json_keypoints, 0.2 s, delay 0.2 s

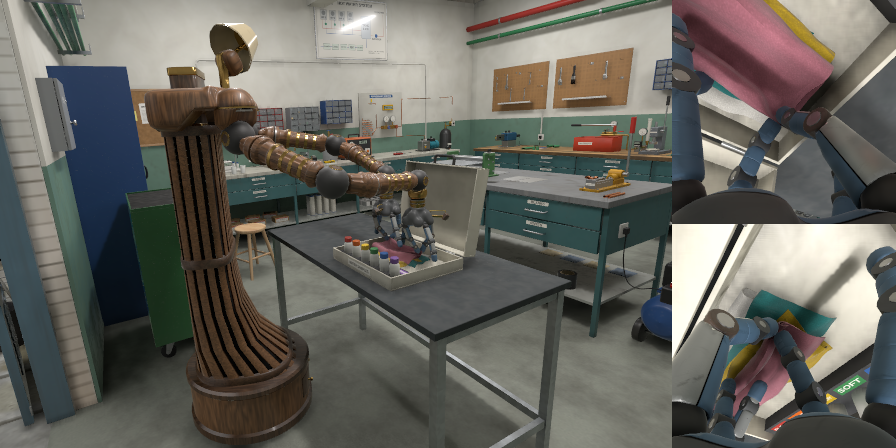R 750 -345 60, 0 0 -100, -98 -22 0, 0, tips 0 -23 177, 115 0 177, 0 -3 177, -116 0 177. L 682 -147 61, 0 0 -100, -99 -15 0, 0, tips 0 0 177, 126 0 173, 0 -18 176, -116 0 177. Base. Camera 203 -1811 590, 14 96 -26, 99 -16 -5
{"right": {"points": [750.4, -344.8, 179.5, 759.6, -342.4, 59.5, 740.1, -346.8, 59.6], "thumb": [0.0, -22.8, 177.4], "index": [115.3, -0.1, 177.0], "middle": [0.2, -3.3, 176.6], "ring": [-115.7, -0.3, 176.7]}, "left": {"points": [681.8, -146.9, 181.3, 672.3, -148.3, 61.3, 692.1, -145.2, 61.4], "thumb": [0.0, 0.4, 176.8], "index": [126.2, 0.1, 172.9], "middle": [0.1, -18.3, 175.6], "ring": [-115.8, 0.0, 177.4]}, "base": [0.0, 0.0, 0.000]}

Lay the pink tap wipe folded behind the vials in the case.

{"right": {"points": [750.3, -342.9, 180.1, 759.7, -340.5, 60.1, 740.1, -344.9, 60.2], "thumb": [0.0, -6.0, 167.6], "index": [115.6, -0.2, 176.7], "middle": [0.3, -25.9, 158.8], "ring": [-115.4, -0.3, 176.9]}, "left": {"points": [681.2, -144.6, 181.0, 671.8, -146.1, 61.0, 691.6, -143.1, 61.1], "thumb": [0.0, -16.8, 164.6], "index": [129.1, 0.1, 170.4], "middle": [0.2, 4.9, 161.2], "ring": [-115.7, 0.0, 177.4]}, "base": [0.0, -0.1, 0.000]}
